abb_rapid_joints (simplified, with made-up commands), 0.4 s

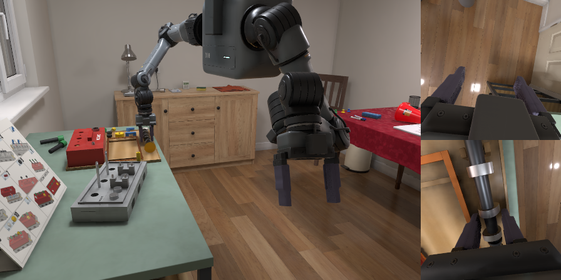R joints 75 95 -124 115 -44 -18 24, 211 -489 35, 0 0 -100, -98 20 0, 40. L joints -25 17 41 134 46 -107 9, 220 595 227, 16 41 -90, 98 -19 9, 94. Torso joints 577. Base. Camera 634 980 511, -45 -84 -31, -88 47 1
T_ROB_R: MoveAbsJ [75.3,94.6,-124.4,115.1,-43.5,-17.6,24.0], v10, fine, tool0;
T_ROB_R: g_MoveTo 39.5;
T_ROB_L: MoveAbsJ [-25.4,17.5,40.8,134.0,46.3,-107.3,8.8], v10, fine, tool0;
T_ROB_L: g_MoveTo 94.0;
Set_torso [577.4];
Set_base [0.0,0.0,0.0];

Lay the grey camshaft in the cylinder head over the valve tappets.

T_ROB_R: MoveAbsJ [75.4,94.6,-124.4,115.0,-43.7,-17.4,24.1], v10, fine, tool0;
T_ROB_R: g_MoveTo 0.0;
